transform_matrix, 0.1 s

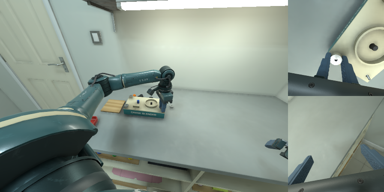R 450 -203 153, 69 -18 -70, -26 -96 -1, 110. L 501 240 71, 1 -1 -100, 62 79 0, 24. Base. Head 39 34. Camera 98 55 442, 65 52 -56, 62 -78 0
right matrix: 0.676 -0.262 0.688 0.450 -0.194 -0.965 -0.177 -0.203 0.711 -0.014 -0.703 0.153; gripper: 0.110
left matrix: -0.787 0.617 0.005 0.501 0.617 0.787 -0.007 0.240 -0.008 -0.003 -1.000 0.071; gripper: 0.024
base: 0.000 0.000 0.000
head: 0.673 0.589

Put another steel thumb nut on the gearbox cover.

right matrix: 0.676 -0.262 0.688 0.451 -0.194 -0.965 -0.177 -0.203 0.711 -0.014 -0.704 0.153
left matrix: -0.357 0.934 0.001 0.501 0.934 0.357 -0.009 0.241 -0.008 -0.003 -1.000 0.069; gripper: 0.000
head: 0.671 0.588
